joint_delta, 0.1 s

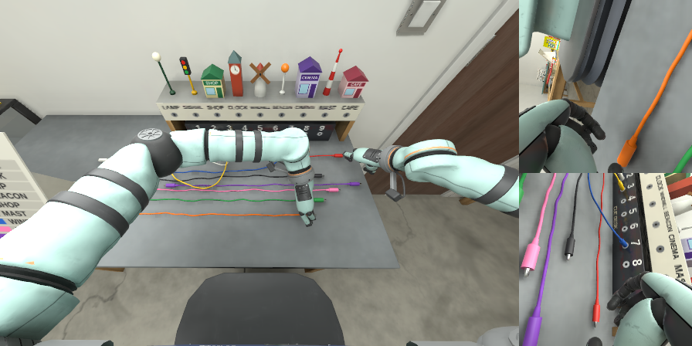R joints 33 84 -33 126 64 -55 22, 487 -305 65, 31 -28 -91, 68 73 1, 23, tips 14 15 90, 14 64 91, 5 37 62. L joints 88 15 -80 79 145 -81 -95, 348 -142 29, -1 -42 -91, 100 0 -1, 19, tips 13 -16 91, 14 -60 92, 5 -36 62. Torso joints 195. Base. Head 0 46. Camera 168 -2 501, 55 0 -83, 0 -100 0

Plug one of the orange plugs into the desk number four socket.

R500500500500500500500501t500500501i499500500m500500500 L489492496491487503491496t501498500i501505500m500499499 B500500500 E501500
